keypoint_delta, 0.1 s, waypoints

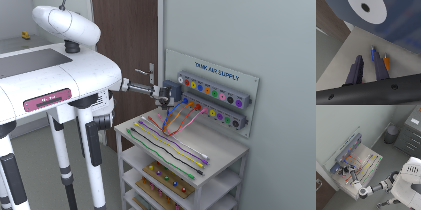R 49 872 1599, 8 75 66, 99 0 -12, 22. Base. Camera 924, 0 47 88, 100 0 0

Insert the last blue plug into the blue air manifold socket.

R511502510501500501501500501 B500500500
